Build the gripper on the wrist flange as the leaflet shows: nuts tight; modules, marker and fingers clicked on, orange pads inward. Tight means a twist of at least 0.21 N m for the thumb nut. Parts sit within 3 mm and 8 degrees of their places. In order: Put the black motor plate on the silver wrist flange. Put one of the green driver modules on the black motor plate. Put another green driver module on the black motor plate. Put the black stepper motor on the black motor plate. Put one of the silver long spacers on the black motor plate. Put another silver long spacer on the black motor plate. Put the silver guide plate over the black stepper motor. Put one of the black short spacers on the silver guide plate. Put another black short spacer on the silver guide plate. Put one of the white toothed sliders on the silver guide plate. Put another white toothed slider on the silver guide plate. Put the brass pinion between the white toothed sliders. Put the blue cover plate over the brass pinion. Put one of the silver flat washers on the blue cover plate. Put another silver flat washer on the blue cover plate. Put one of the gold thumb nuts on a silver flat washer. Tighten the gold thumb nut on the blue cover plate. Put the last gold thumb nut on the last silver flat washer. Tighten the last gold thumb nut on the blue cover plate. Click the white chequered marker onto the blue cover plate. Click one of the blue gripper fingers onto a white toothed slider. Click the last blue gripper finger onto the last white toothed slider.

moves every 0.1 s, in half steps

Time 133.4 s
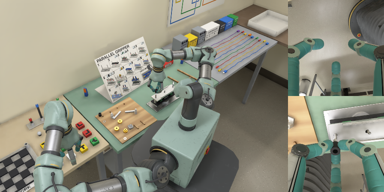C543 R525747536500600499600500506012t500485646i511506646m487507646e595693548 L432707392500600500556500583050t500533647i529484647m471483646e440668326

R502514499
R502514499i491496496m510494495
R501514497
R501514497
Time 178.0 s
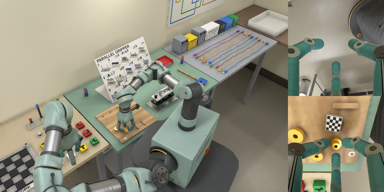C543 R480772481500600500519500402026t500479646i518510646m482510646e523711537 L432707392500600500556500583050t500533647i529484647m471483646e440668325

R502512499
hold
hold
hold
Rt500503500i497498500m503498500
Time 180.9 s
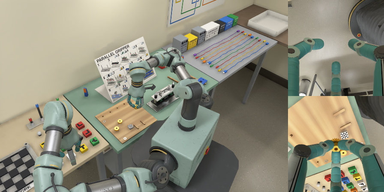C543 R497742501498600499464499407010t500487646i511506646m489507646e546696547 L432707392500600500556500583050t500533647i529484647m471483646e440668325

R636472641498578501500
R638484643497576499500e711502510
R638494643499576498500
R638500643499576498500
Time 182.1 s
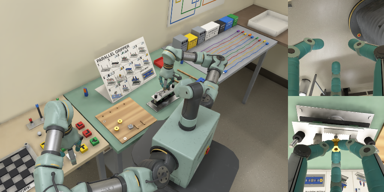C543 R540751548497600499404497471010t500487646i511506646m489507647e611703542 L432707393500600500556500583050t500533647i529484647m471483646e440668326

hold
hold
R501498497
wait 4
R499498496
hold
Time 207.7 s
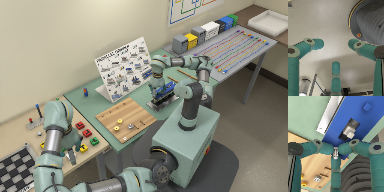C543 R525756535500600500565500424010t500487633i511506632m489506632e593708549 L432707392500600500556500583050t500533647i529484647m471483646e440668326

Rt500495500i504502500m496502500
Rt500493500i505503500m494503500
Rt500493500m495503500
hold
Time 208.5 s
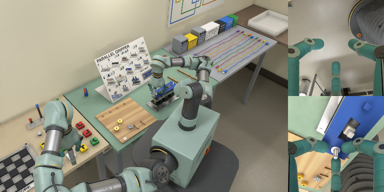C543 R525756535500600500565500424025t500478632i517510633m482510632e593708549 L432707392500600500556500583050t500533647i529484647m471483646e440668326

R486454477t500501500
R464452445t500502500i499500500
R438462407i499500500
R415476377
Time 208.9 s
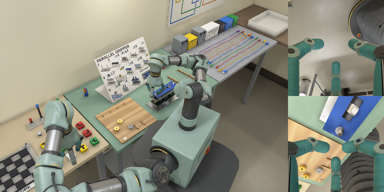C543 R520750527500600500565500424024t500480632i517510633m482510632e586707550 L432707392500600500556500583050t500533647i529484647m471483646e440668326

R400488357
R394494346
R392498341
R391498339
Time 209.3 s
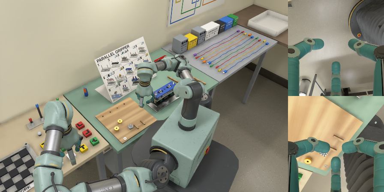C543 R504749505500600501565500424024t500480632i517510633m482510632e558709550 L432707392500600500556500583050t500533647i529484647m471483646e440668326

R393504338
R393512338
R398528347
R407550359e350534408
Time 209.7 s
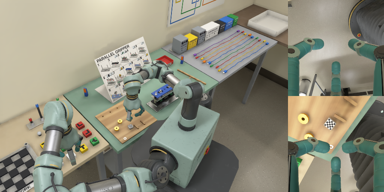C543 R488751481500600501565500424024t500480632i517510633m482510632e527711539 L432707392500600500556500583050t500533647i529484647m471483646e440668325

R425570388
R450586422
R472588457
R491578480
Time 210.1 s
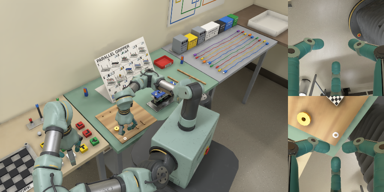C543 R480764469501600501565500424024t500480632i517510633m482510632e513719528 L431707392500600500556500583050t500533647i529484647m471483646e440668325

R497558492
R501534497
hold
hold
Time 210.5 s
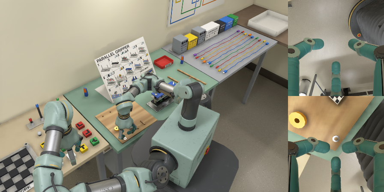C543 R479770468500600500565500424024t500480632i517510633m482510632e514724527 L432707392500600500556500583050t500533647i529484647m471483646e440668325

hold
hold
R505514502
R505530502
R506546504
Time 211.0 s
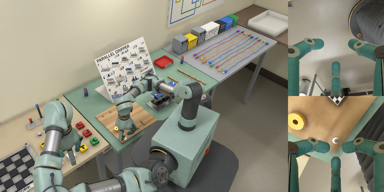C543 R480772468500600500565500424024t500480632i517510633m482510632e514725528 L432707392500600500556500583050t500533647i529484647m471483646e440668325

R505550502
R503546503498500501500
R503536501
hold
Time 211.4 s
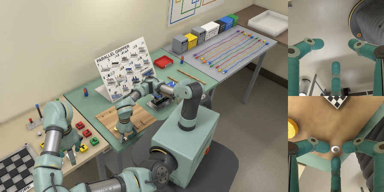C543 R480779469500600500565500424024t500480632i517510633m482510632e516730528 L432707392500600500556500583050t500533647i529484647m471483646e440668325

R502510499500500500500
hold
hold
hold
Rt500504500i496498500m504498500
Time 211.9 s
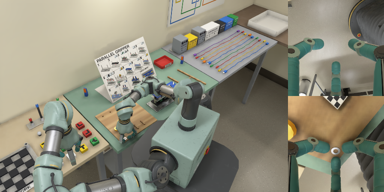C543 R480780469500600500565500424024t500480632i517510632m482510632e516731528 L432707392500600500556500583050t500533647i529484647m471483646e440668325

hold
Rt500504500i496498500
Rt500504500i496498500m504498500
Ri496498501m504498501
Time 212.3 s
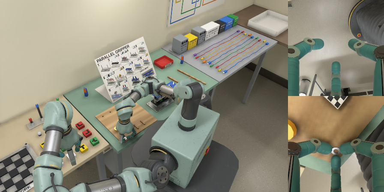C543 R480780469500600500565500424015t500484632i513508632m486508632e516731527 L432707392500600500556500583050t500533647i529484647m471483646e440668325

Rt500503501i496498501
Rt500504500i496497500m504498500
R503500501t500499500i500499500m501500500
Rt500501498i497498497m503498497
R503488501t500503497i495497496m505497496
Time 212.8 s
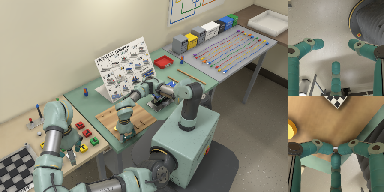C543 R480780468500600500565500424010t500486633i510506633m489506633e516731527 L432707392500600500556500583050t500533647i529484647m471483646e440668325

R503468501t500503498
R506438504i496498497
R512406511
R527384529
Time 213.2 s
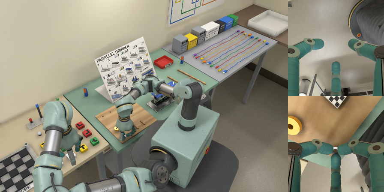C543 R480774469500600500565500424010t500486632i510506632m489506632e515726528 L431707392500600500556500583050t500533647i529484647m471483646e440668325

R549370555
R574376585
R594392607500498500500
R609416625
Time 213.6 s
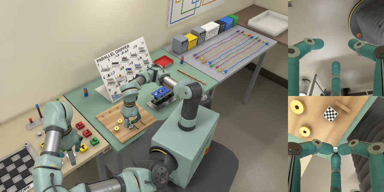C543 R488755479500600500565500424010t500486632i510506632m489506632e524713537 L431707392500600500556500583050t500533647i529484647m471483646e440668325

R617438635
R621456640e697464567
R624470643e713472553
R626480643e719478532
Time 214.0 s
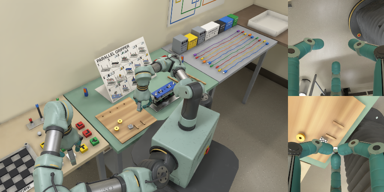C543 R505747500500600500566500425010t500486632i510506632m489506632e552706549 L432707392500600500556500583050t500533647i529484647m471483646e440668325

R626488645e725482513
R626492645500498500500
R624494645
R626496645
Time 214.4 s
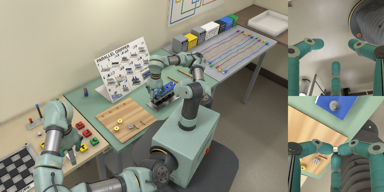C543 R523746522500600499566500425010t500486632i510506632m489506632e585704550 L432707392500600500556500583050t500533647i529484647m471483646e440668325

R626498645502498499500
R623498642
R619498635
R605500620
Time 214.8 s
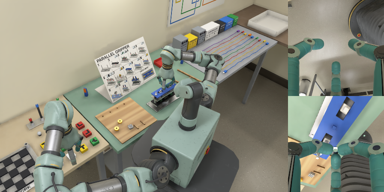C543 R538746541499600499567500425010t500486632i510506632m489506632e609703543 L432707392500600500556500583050t500533647i529484647m471483646e440668325

R593504603
R573512583
R554520559
R535520539
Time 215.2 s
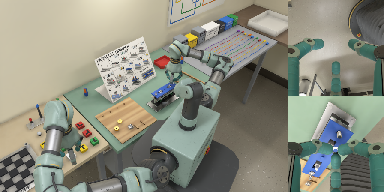C543 R553748558500600499567500425010t500486632i510506632m489506632e619703538 L432707393500600500556500583050t500533647i529484647m471483646e440668326

R520514521
R509506507
hold
hold
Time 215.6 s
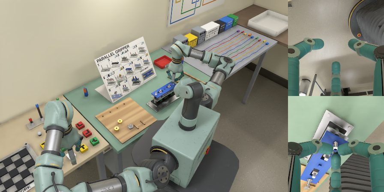C543 R555750561500600500567500426010t500486632i510506632m489506632e620703538 L432707393500600500556500583050t500533647i529484647m471483646e440668326

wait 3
R499498496
hold
hold
R499496496
Rt500504497i497497498m504497497
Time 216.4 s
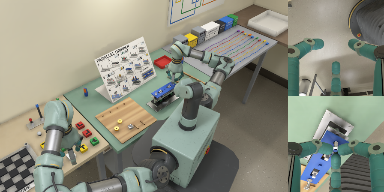C543 R555750561500600500567500426010t500486632i510506632m489506632e620703538 L432707393500600500556500583050t500533647i529484647m471483646e440668326

hold
hold
R501498497
R501500497
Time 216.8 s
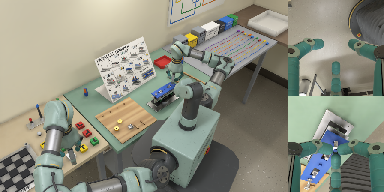C543 R554750561500600500567500426010t500486632i510506632m489506632e620703538 L432707393500600500556500583050t500533647i529484647m471483646e440668326

R503504497
R503508497
R503512497t500503498i497499498m503497497
R501514497
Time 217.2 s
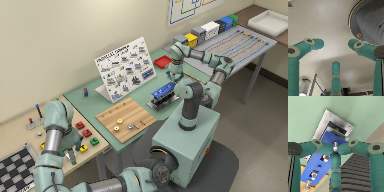C543 R555751561500600500567500425010t500486632i510506632m489506632e620703537 L432707393500600500556500583050t500533647i529484647m471483646e440668326

R501514497
R501514497i498499499m503497498
R501514497t500502499
R501514497
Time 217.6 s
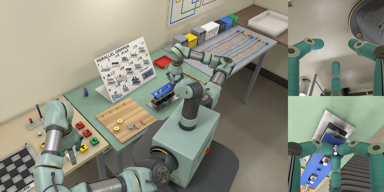C543 R555754560500600500567500426010t500486632i510506632m488506633e621703537 L432707393500600500556500583050t500533647i529484647m471483646e440668326

R501514497
R501514497
R501512497
hold
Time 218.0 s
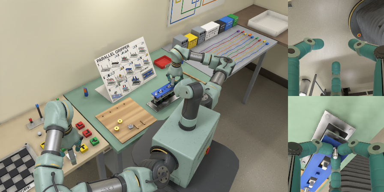C543 R555756560500600500567500426010t500486632i510506632m488506633e621703537 L432707393500600500556500583050t500533647i529484647m471483646e440668326

hold
hold
R501498497t500503498m504497497
Ri497499499
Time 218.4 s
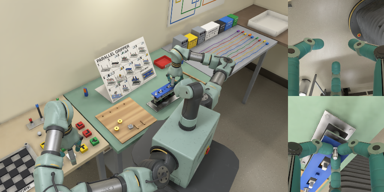C543 R555756560500600500567500426010t500486632i510506632m489506632e621703537 L432707392500600500556500583050t500533647i529484647m471483646e440668326

hold
hold
hold
hold
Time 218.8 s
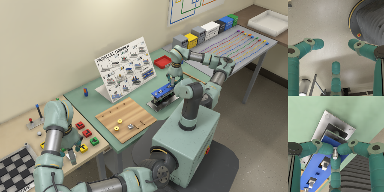C543 R555756560500600500567500426010t500486632i510506633m488506632e621703537 L432707392500600500556500583050t500533647i529484647m471483646e440668326

Rt500502499i498499499m502499499
Rt500501500i499500500m501500500
Rt500498500i501501500m499501500
Rt500497500i503502500m497502500
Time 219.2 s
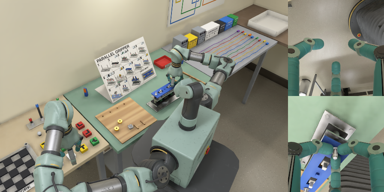C543 R555756560500600500567500426010t500486632i510506633m488506633e621703537 L432707392500600500556500583050t500533647i529484647m471483646e440668326

Rt500497500
Rt500499500m498501500
R499492498
R499482498m499500500
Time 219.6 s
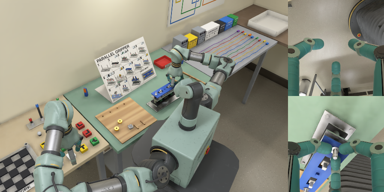C543 R555756560500600500567500426015t500484632i513507632m486507632e621703537 L432707393500600500556500583050t500533647i529484647m471483646e440668326

R499472498
R502466499i502501500m500501500
R502470499
R502478499
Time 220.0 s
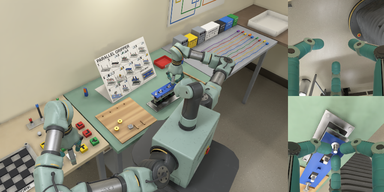C543 R555752560500600500567500425017t500484632i514508632m486508632e621703537 L432707393500600500556500583050t500533647i529484647m471483646e440668326

hold
hold
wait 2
Rt500498502i501501502m498501502
Rt500485511i512507511m487507511
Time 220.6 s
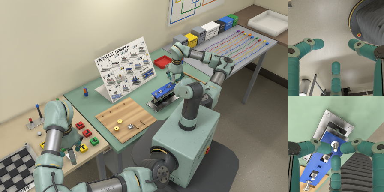C543 R555751561500600500567500426017t500484632i515509633m486508633e621703537 L432707393500600500556500583050t500533647i529484647m471483646e440668326

Rt500462517i532519517m467519517
Rt500445513i548528513m452528513
Rt500452504i545526504m455526504
Rt500469497
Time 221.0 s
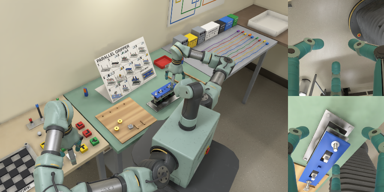C543 R555751561500600500567500426119t500432650i558534650m442533650e621703537 L432707393500600500556500583050t500533647i529484647m471483646e440668326

Rt500486497
hold
hold
R493478492499498498500t500508500i496497499m504498499
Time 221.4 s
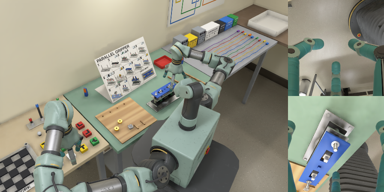C543 R555751561500600500567500426142t500418646i570541647m430541647e621703537 L432707393500600500556500583050t500533647i529484647m471483646e440668326

R481460483499494498500t500515500i490494499m510494499
R451450462500490500500t500512500
R418456440500486500500t500509500i491495500m510494500
R384468415500480500500t500505500i490494500m510494500
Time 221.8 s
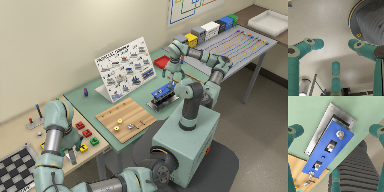C543 R551747558500600499569499427123t500431647i561535647m439535646e616703540 L432707393500600500556500583050t500533647i529484647m471483646e440668326

R361480398500478500500t500504500i489494500m511494500
R348490385500474500500t500505500i490494500m510494500
R342496381500474500500t500506500i490494500m510494500
R339498378500474500500t500507500i490494500m511494500
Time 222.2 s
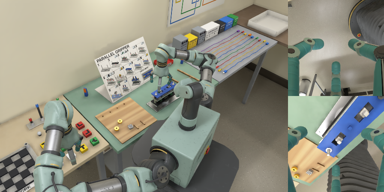C543 R528744541501600500578499437098t500438647i548528647m452527647e595704548 L432707393500600500556500583050t500533647i529484647m471483646e440668326

R339498378500474500500t500508500i490494500m511494500
R339500378500474500500t500509500i490494500m510494500
R340506380501474502500t500509500i490494500m510494500
R340516380499474503500t500509500i489494500m510494500
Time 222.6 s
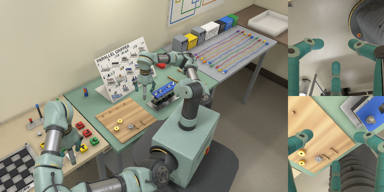C543 R504744523501600500585499448073t500449647i536521647m464520647e565705551 L432707392500600500556500583050t500533647i529484647m471483646e440668326

R342526381499474503500t500511500i489494500m510494500
R353544388498474501500t500512500i490494500m509495500
R368562400500476500500t500512500i495497500m504498500
R396578420501478502500t500513500i496498500m504498500
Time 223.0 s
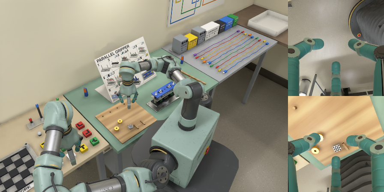C543 R481750506501600500592499460048t500462647i525514647m475515647e537708544 L432707392500600500556500583050t500533647i529484647m471483646e440668325

R425586441501482502500t500503499i496498499m504498499
R455582463499486503500t500510496i485492494m516491494
R476570481499490503500t500503500i499499500m501499500
R490546491t500511497i491495496m509495496
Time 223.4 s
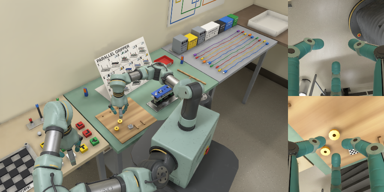C543 R472762498501600500595499468027t500472645i516509644m484509644e527715539 L432707392500600500556500583050t500533647i529484647m471483646e440668325

Rt500499502i507504503m493504503
Rt500500501
R502502499
hold
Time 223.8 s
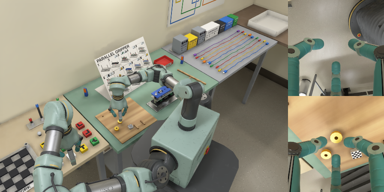C543 R471766498501600500595499469035t500473646i522513646m478513646e527718538 L432707392500600500556500583050t500533647i529484647m471483646e440668325

hold
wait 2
R505498502
hold
hold
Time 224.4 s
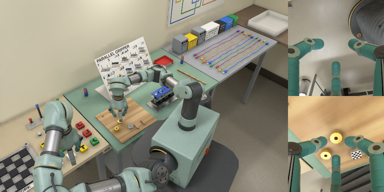C543 R471766498501600500595499469037t500473646i523513647m477513647e527718538 L432707392500600500556500583050t500533647i529484647m471483646e440668325

hold
hold
R503512501
R503526501
R503540501501500502500
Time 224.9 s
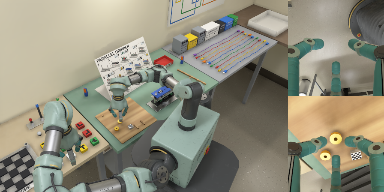C543 R471767498501600500595499469037t500473646i523513647m477513647e528719538 L432707392500600500556500583050t500533647i529484647m471483646e440668325

R503546501
R503544501
R503536501
R503522501
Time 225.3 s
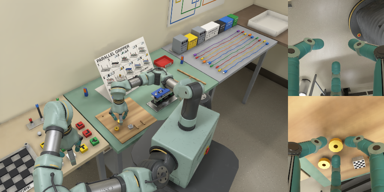C543 R471774498500600500595500469037t500473646i523513647m477513647e529723538 L432707392500600500556500583050t500533647i529484647m471483646e440668325

hold
hold
hold
hold
Rt500504500i496498500m504498500
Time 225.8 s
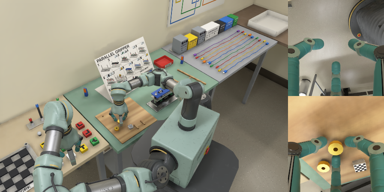C543 R471776499500600500595500469037t500473646i523513647m477513647e529724538 L432707392500600500556500583050t500533647i529484647m471483646e440668325

Rt500505500i495497500m504497500
Rm505497500
Rt500505500i495497500m505497500
Rt500505500i495497500m505497500
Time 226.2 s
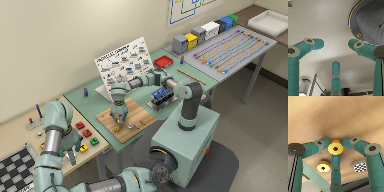C543 R471776499500600500595500469025t500479647i517510647m482510647e529724538 L432707392500600500556500583050t500533647i529484647m471483646e440668325

Rt500505500i495497500m505497500
Rt500502499i497498498m504498498
Rt500506497i492495495m509495495
Rt500510495i487492492m514492492
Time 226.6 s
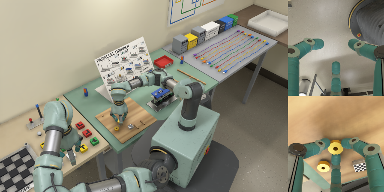C543 R471776499500600500595500469022t500480647i516509647m484509647e529724538 L432707392500600500556500583050t500533647i529484647m471483646e440668325

Rt500511495i486492492m514492492
R502498499t500509496i489494494m511493494
Rt500507497i491495496m509494496
hold
